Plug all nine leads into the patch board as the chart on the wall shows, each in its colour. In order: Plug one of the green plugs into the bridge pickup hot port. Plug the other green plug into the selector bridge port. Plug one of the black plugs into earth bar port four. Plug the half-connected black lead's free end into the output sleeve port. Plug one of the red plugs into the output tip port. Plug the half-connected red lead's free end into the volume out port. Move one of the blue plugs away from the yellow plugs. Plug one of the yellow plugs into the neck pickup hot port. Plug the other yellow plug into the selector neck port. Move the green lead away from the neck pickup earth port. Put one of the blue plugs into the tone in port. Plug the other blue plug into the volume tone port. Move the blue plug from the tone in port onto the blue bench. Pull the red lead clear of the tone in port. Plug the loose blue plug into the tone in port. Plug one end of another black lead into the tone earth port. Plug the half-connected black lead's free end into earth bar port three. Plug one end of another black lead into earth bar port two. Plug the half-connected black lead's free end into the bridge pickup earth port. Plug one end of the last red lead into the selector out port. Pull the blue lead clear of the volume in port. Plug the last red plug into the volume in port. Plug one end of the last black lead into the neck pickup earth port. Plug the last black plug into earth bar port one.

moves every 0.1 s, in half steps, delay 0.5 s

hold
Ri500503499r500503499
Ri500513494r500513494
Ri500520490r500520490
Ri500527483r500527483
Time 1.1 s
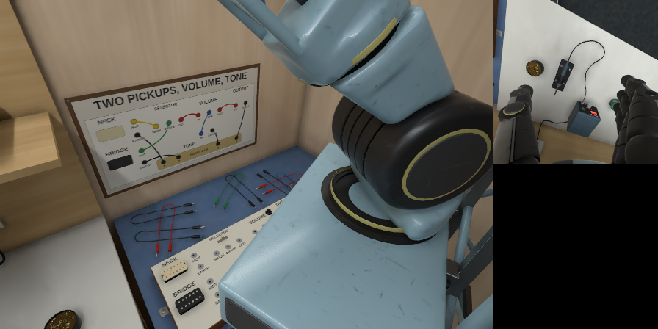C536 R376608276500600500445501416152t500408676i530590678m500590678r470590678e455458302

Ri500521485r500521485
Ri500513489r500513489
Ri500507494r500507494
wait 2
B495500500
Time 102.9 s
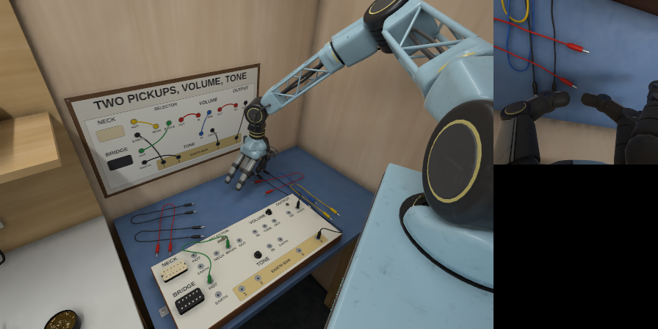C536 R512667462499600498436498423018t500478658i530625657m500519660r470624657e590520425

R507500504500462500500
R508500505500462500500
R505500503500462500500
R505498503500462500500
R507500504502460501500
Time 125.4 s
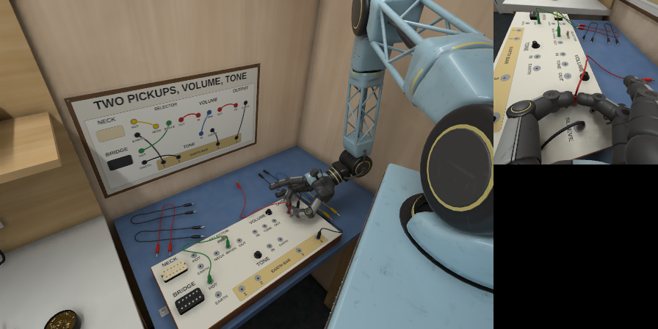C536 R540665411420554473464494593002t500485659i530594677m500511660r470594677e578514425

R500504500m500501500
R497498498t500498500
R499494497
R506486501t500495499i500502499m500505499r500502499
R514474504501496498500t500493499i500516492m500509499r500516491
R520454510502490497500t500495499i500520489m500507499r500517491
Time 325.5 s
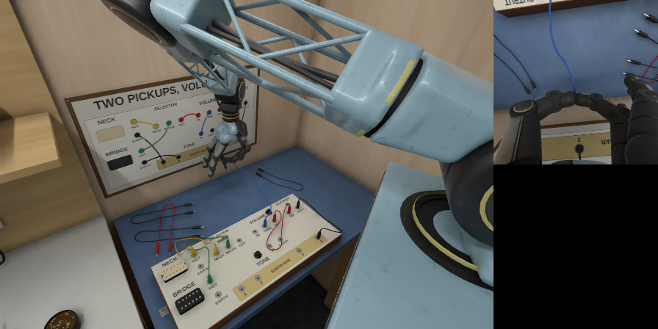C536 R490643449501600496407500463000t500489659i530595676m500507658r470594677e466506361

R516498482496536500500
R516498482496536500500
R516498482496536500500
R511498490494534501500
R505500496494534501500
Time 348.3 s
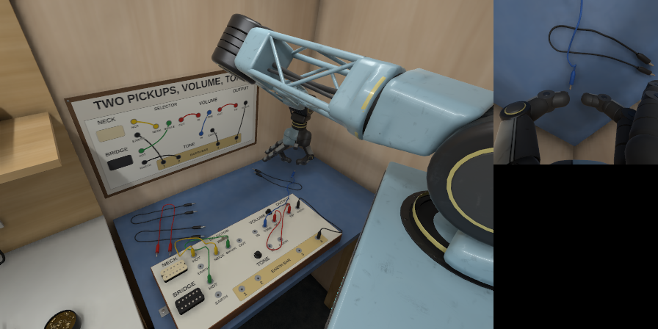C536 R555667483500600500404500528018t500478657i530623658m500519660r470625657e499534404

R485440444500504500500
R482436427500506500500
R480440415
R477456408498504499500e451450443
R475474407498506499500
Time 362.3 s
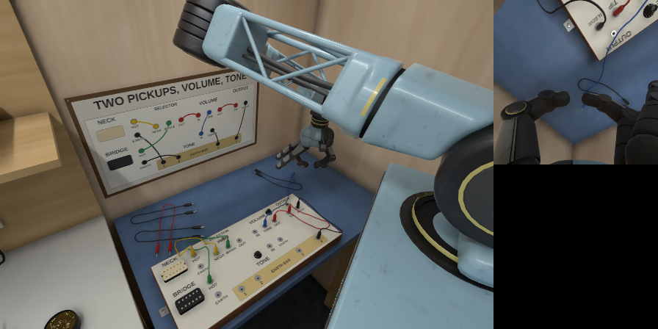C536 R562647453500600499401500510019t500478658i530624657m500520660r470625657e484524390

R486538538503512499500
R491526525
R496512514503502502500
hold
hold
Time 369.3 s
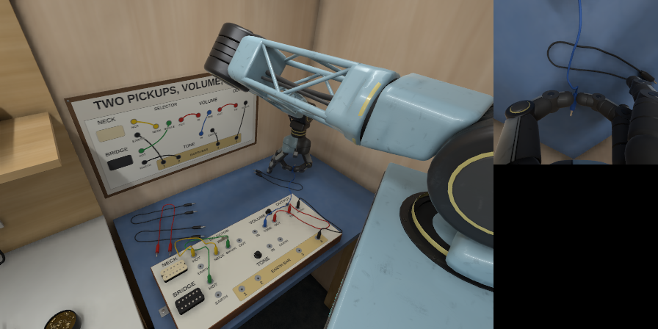C536 R553670475499600497403500523003t500485658i530597675m500510660r470597675e495534402

R485428453481466500500i500505498m500480487r500504498
R484438450480466497500t500513492m500479486r500503498
R478456449480466497500
R474472444480466495500
R470488442480466495500t500514491m500478484
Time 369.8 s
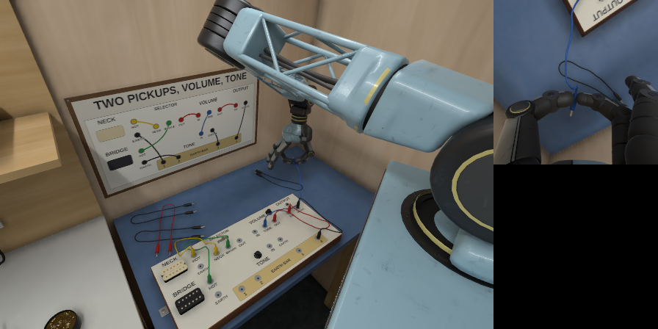C536 R550651465499599484400498492002t500485658i530598675m500510660r470598675e491520397

R470498442481466493500
R471502440483466494500i500499500m500476483r500499501
R470502439484466492500t500515491i500498501r500498501
R467500439485464490500t500516490m500475482r500498502e448520439
R464502437483464489500e441530428
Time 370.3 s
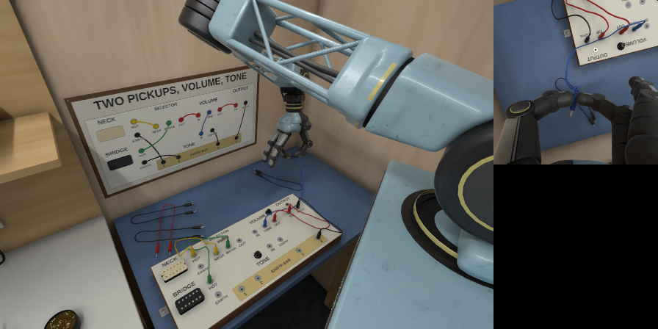C536 R546639452507596471406497466002t500485658i530602673m500510660r470602672e485515390

R461502433484466488500i500498501m500474481r500498501
R460500435486466489500t500517489i500498501m500473480r500497501
R463500435487466487500
R465502436487466487500t500516490i500497501m500474481r500497501
R465502436488466485500t500517489i500497501m500473480
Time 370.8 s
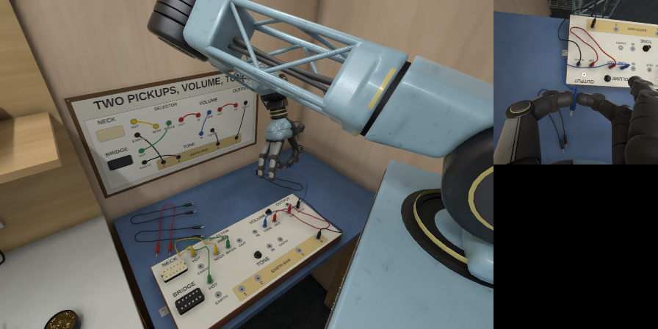C536 R538639435526589462423495436002t500485658i530600674m500510661r470601674e470518373

R468502438490464486500t500515490i500497501m500475482r500497501
R470502439491464485500t500513491i500498501m500477484r500498501
R471502437492466483500t500513492i500498501m500478485r500498501
R475502442493466484500m500477484r500499501
R482500446493464484500m500478485
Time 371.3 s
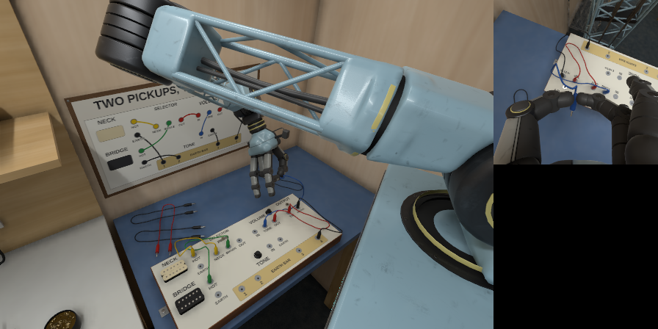C536 R529639418547581463446493416002t500485658i530597675m500511661r470596675e458522351

R488500450493464484500t500510494i500497501m500483489r500497501
R494502454494466482500t500508495i500498501m500485491r500498501
R500502458497466482500i500500501r500499500
R507502462499464483500i500501500r500502499
R510502461499464483500
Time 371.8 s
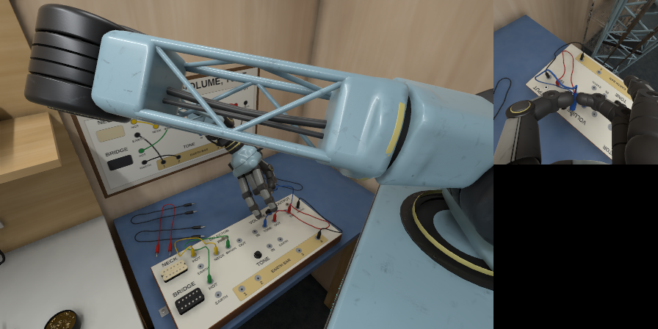C536 R522639403567571476474492404002t500485658i530594676m500511661r470594677e449527324

R510502461500464481500t500509495i500501499m500484490
R509506463502464482500t500511493m500481487
R510510461502466482500t500509495m500484490
R509520463503466483500t500508495m500485490
R509534466503464483500e530564387
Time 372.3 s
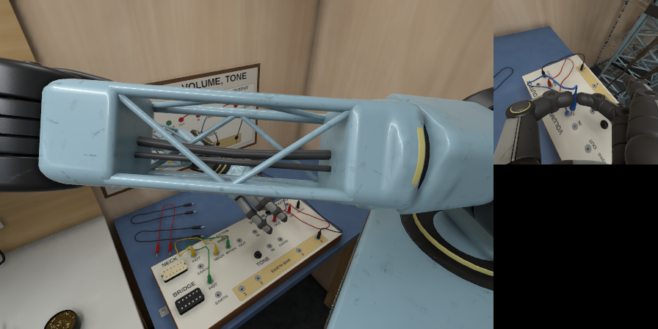C536 R522639392581559498505491401002t500485658i530593677m500511661r470593677e447534297

R509550466505464484500e539578388
R507558469507464485500e546586399
R508560479506470487500e540574424
R507554488504476490500e532560452
R505540496503486495500e519536474
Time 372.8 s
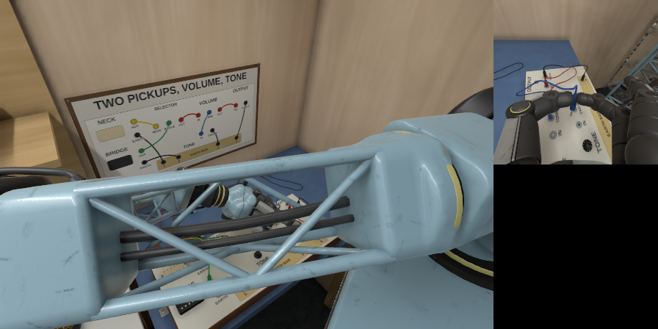C536 R524642383585546526534489407002t500485658i530594676m500510661r470594676e452548268

R501526498501492498500e505514496
R500512500t500509495m500484490r500501500
Rt500508495m500485490
hold
hold
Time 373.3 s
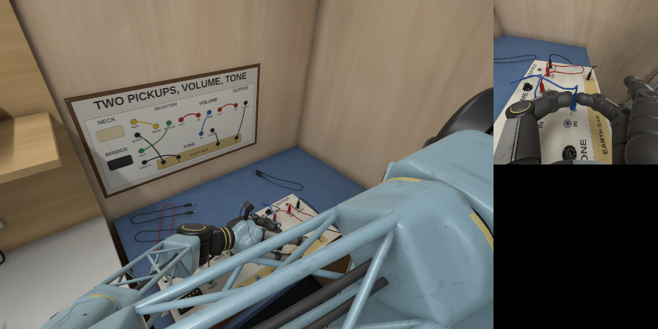C536 R526656378580534550557487418002t500485658i530594676m500510661r470594676e461565250

R493510500e496500510
R487518502e492498516
R492518502e492498516
R501514503e491496518
R503510502
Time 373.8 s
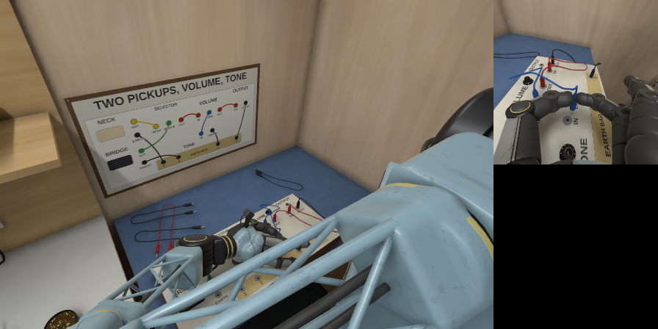C536 R526658378579534552558488420002t500485658i530594676m500510661r470595676e461565251

R500508500
Rt500509495m500484490
Rt500511493m500481487
Rt500513492m500479485
Rt500515491m500476483
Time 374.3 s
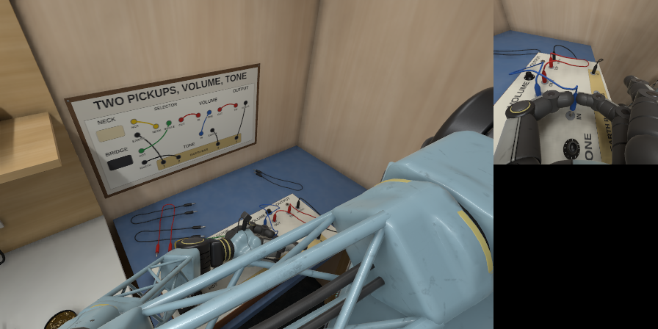C536 R525662378579534552558488420002t500485658i530594676m500510661r470595676e459565255

Rt500516489m500474480
R497502498t500518488m500471478
R492498495e507506488
R486496492497500505500e506496487
R483496489494502510500e498476492
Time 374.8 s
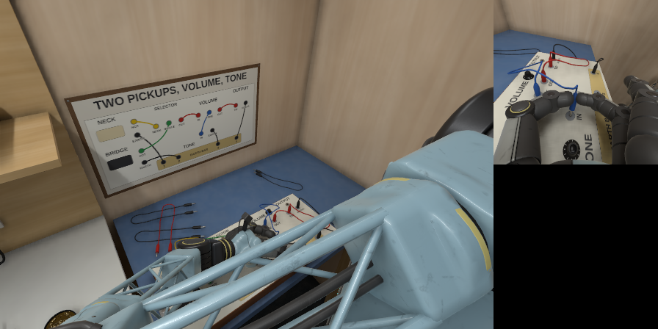C536 R525662378579534552558488419002t500485658i530594676m500510661r470595676e459565255

R480498490490502515500e492462502
R480500490486502519500e485446512
R484504492485502521500e482444522
R489506495486502519500t500520486m500471478e481448526
R495506497489502514500e485460524
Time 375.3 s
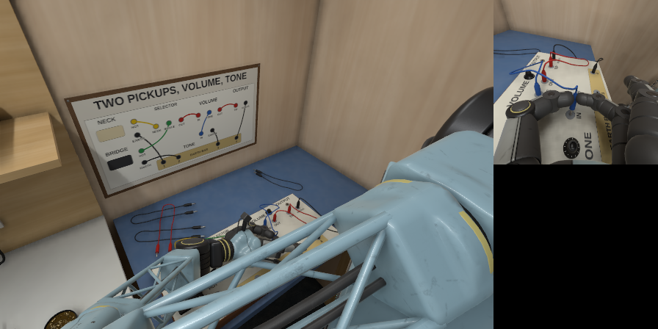C536 R524661378578536551558488419002t500485659i530594676m500510661r470595676e460564253

hold
hold
hold
hold
R500504500
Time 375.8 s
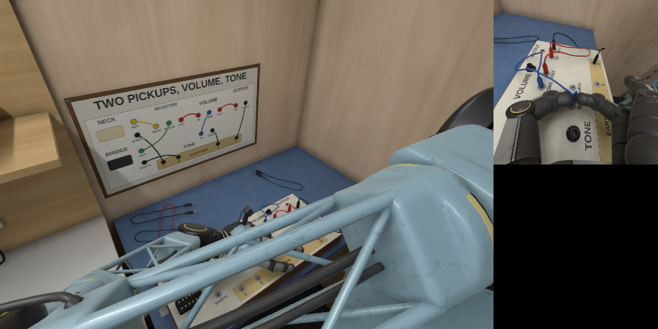C536 R521662376573552544558488419002t500485659i530594676m500510661r470595676e456552257

R502508501e502512501
R502514501e505522492
R500518500497500501500e506526494
R498522499
R498526499
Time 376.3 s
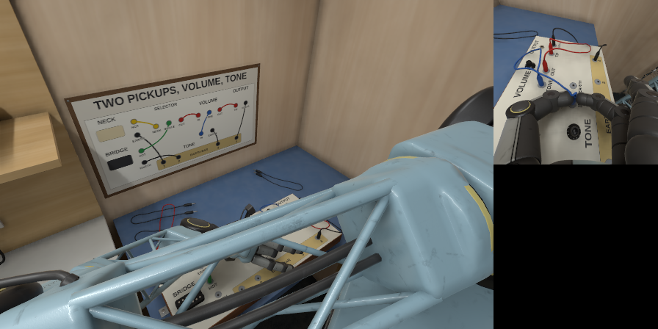C536 R521662376572554544558488419002t500484659i530594676m500510661r470595676e456552258

hold
hold
Rt500520487i500501500m500471479
R499512497t500514490i500508496m500479485r500506497
R499510497t500503497i500520489m500495495r500513493
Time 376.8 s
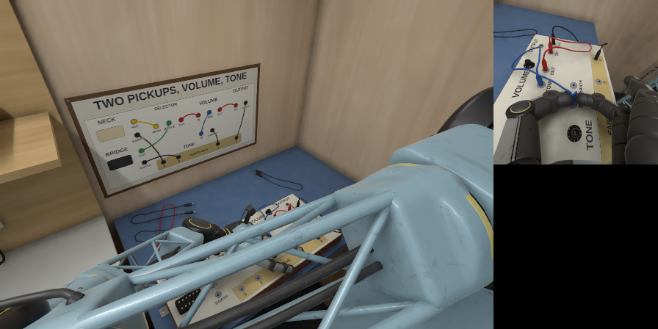C536 R521664377572554543558487419002t500485659i530594676m500510660r470596676e457556257

R499506497t500494499i500522487m500508499r500521488
R499504497t500493500i500516489m500510500r500522485
R500496500t500493500i500512490m500511501
R494484499t500496500i500508493m500505501
R487474494499502502500t500499500m500501501r500505496
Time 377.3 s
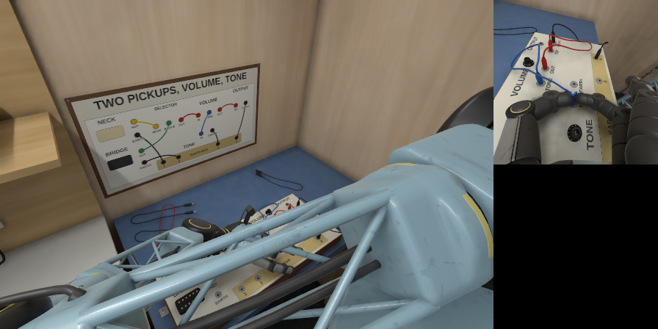C536 R521664377572554543558486419003t500484658i530603672m500511660r470602673e457556257

R478456498497508505500
R474440507496516510500m500499500
R482438529495524516500r500501499
R493448550493528519500
R501466571492530521500e468442631
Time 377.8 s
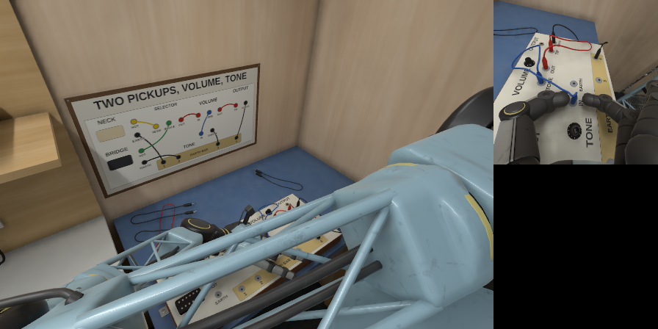C536 R520662376572555542557487419020t500477658i530624658m500521660r470622659e457554256

R505482583492532521500e475484623
R506492589493530522500e482498628
R506496589495530523500e488482636
R506498589497530524500e498464647
R507498591500528523500e509458649
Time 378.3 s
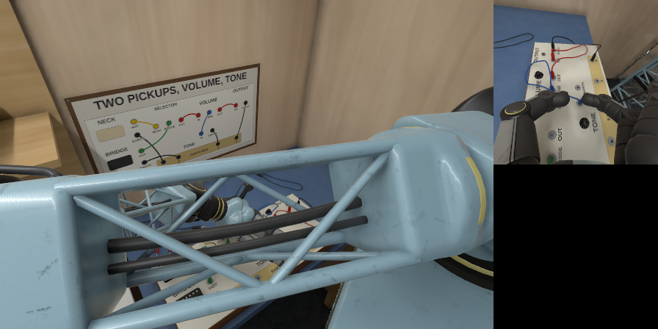C536 R516649384571567524541489410019t500478658i530624657m500520660r470625657e450534276

R506498589501528524500e517460643
R506498589501528524500
R507500587501528524500
R507498587503528525500
R507498587506528525500
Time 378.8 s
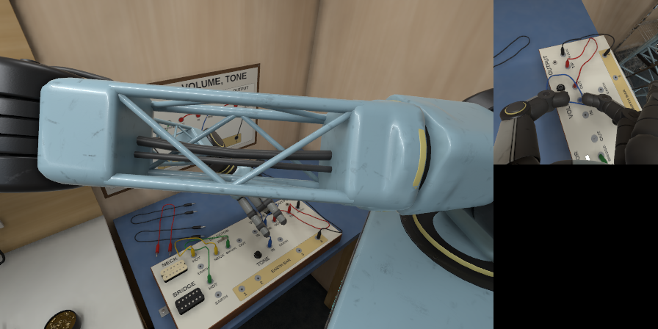C536 R518648407560580503517491402019t500478658i530624657m500520660r470625657e448529312

R507498587506528525500
R507502587506528525500
R508506585509528524500e557474606
R508518585510528522500e560480601
R506530584510528522500
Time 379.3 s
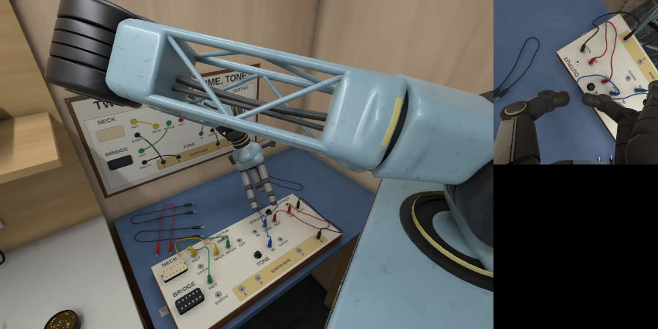C536 R519648429541591492493494400019t500478658i530624657m500520660r470625657e455522345

R506546584511528524500
R507558580514528523500
R506560570513528520500
R505554557514526518500
R501540540512520515500
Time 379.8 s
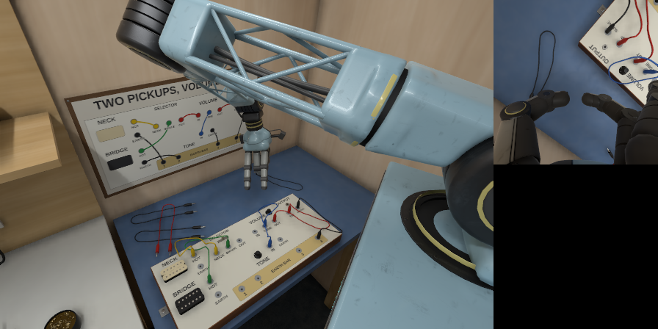C536 R520651450522597490470497405019t500478658i530624657m500520660r470625657e466518367

R501526524508514510500
R501514510
R501506503503502502500
hold
R498498499
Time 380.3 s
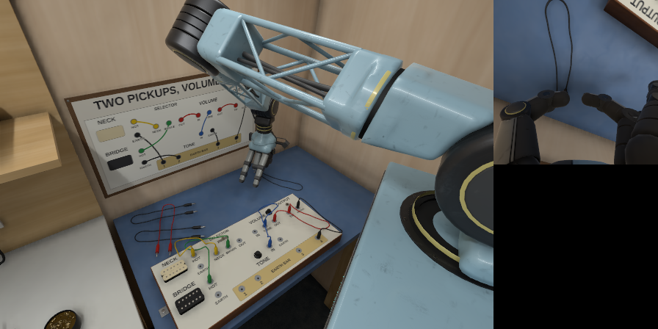C536 R521665469502600498447499415019t500478658i530624657m500520660r470625657e481525388

hold
R500500500
R500510500
R501524503
R501540503
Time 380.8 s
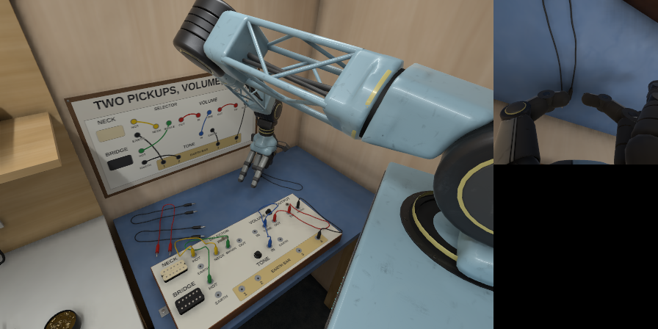C536 R521667471500600500444500417019t500478658i530624657m500520660r470625657e483525389

R500550504500502500500
R500550500
R498540499
R499526502
R498512503
R493504507
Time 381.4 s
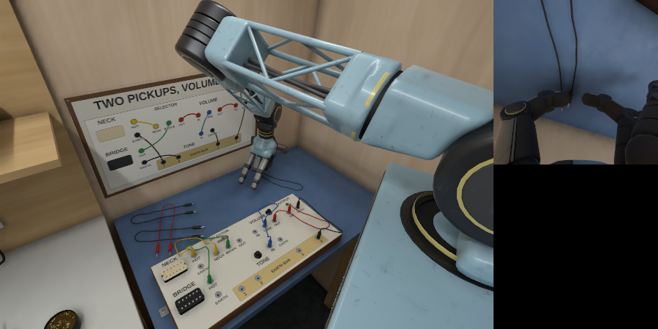C536 R521671471500600500444500417019t500478658i530624657m500520660r470625657e483529391

R484502514
R482502517
R485502512
R494502506
R500502500
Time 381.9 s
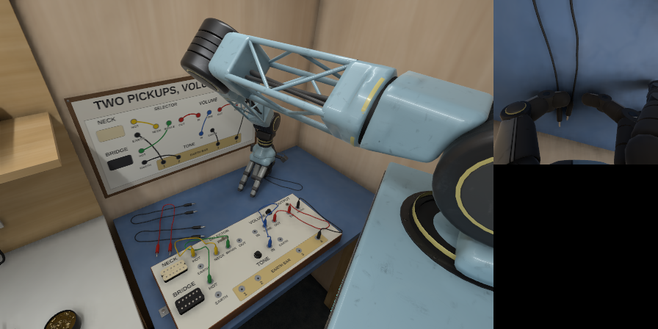C536 R521680472500600500444500417018t500478657i530624657m500520660r470625657e484536392

R502504497
R502506497
R502508497t500499501
Rm500500501
hold
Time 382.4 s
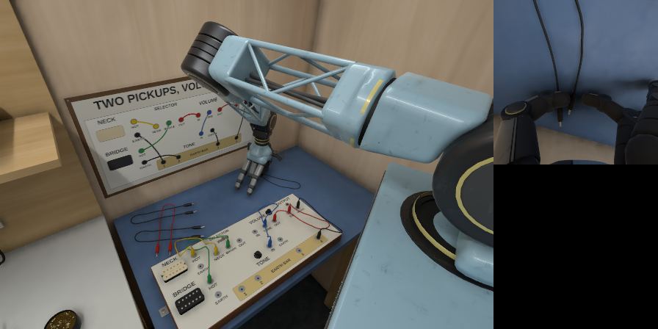C536 R518680474500600500444500417018t500478657i530624657m500520660r470625657e484537392

Rt500499502
hold
R503506499
R506502501
R507502504m500500501
R505504503
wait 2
Rt500503500m500496500
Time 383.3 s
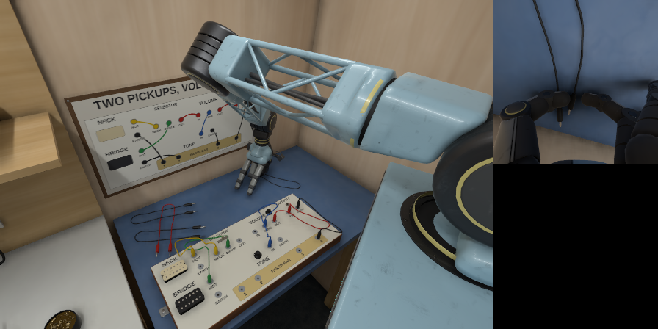C536 R518680474500600500444500417018t500478657i530624657m500520660r470625657e484537392

R503506499t500504500m500495500
Rt500504500m500495500
Rt500504500m500495500
Rm500495500
Rt500503500m500495500
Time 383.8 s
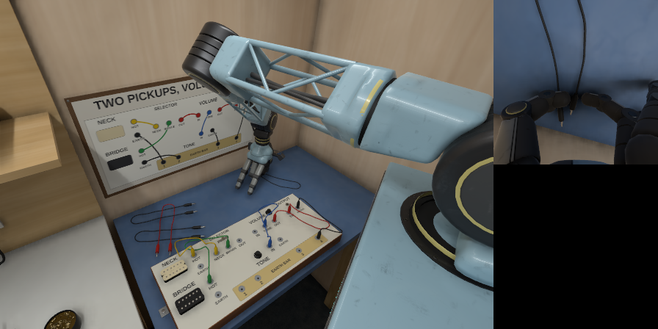C536 R518680475500600500444500417017t500479658i530624657m500519660r470625657e485537393

Rt500499500m500499500
Rt500506497i500497503m500489494r500497503
Rt500513492i500493506m500479486r500493506
Rt500518489i500493506m500474481r500493506
Rt500515491i500492506m500478485r500492506
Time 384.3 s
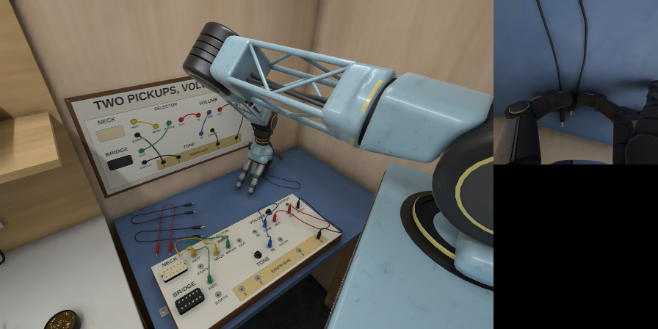C536 R519680475500600500444500417006t500483658i530624657m500512660r470625657e485537393

R499506497t500515492i500492506m500477485r500492506
Ri500492506m500476484r500492506
Rt500516491i500492506m500475483r500492506
hold
Rt500517490i500492506m500474481r500492506
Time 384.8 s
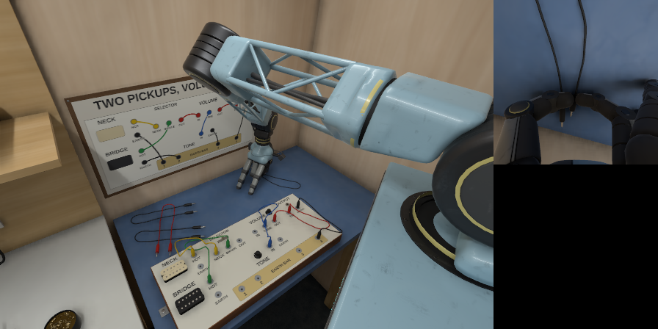C536 R519680475500600500444500417002t500485656i530620661m500510659r470620661e485537393

R500508500
hold
hold
Rt500517490i500492505m500473481r500493505
hold
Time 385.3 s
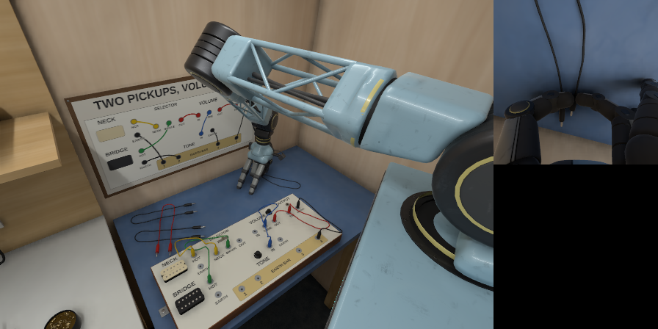C536 R519680475499600498444498417001t500485657i530616664m500510659r470616665e486537394

hold
R500506500t500518490i500492505
R500500500
R500492500
R502482501t500518489i500492505m500472480
R500472500i500492505m500471479
R501466498t500515491i500492505m500475483r500497502
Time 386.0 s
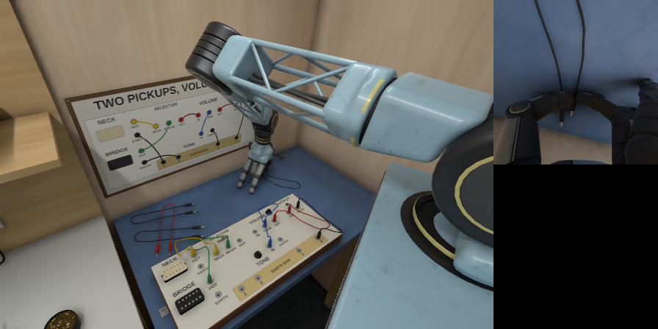C536 R518680475498600498444497417001t500485657i530614666m500510660r470614666e486537394

R500476500t500512493i500492504m500480487r500496502
R500490500501500498500t500508495i500491504m500485491
R500500500r500498501
Ri500495502r500496502
R497500498
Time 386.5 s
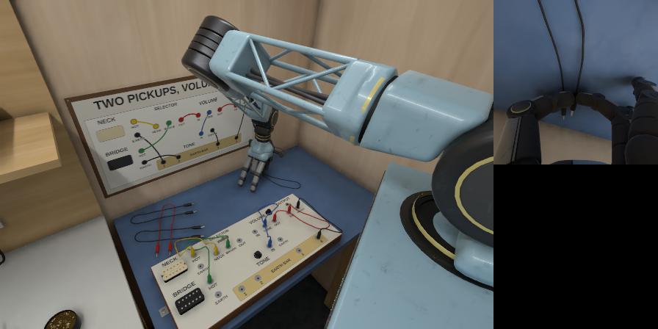C536 R518675475499600500444499417001t500486658i530603672m500510660r470608670e484533392

R468502487i500499500
R436504474i500501500r500497501
R418508465t500510494m500484490
R423514469t500509495m500485492r500497501
R453516480r500496501
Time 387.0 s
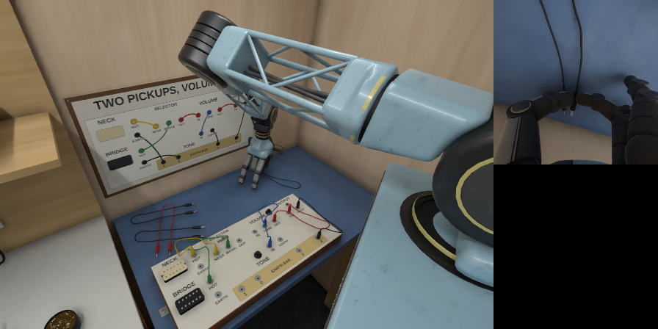C536 R518674475500600500444500417001t500486658i530593677m500510660r470602674e484532391

R483516494r500496502
R500518500t500510494m500484490r500498501
R500524500t500512493m500481488
R498524499t500513492i500499500m500479486
R499520497t500515490m500476483
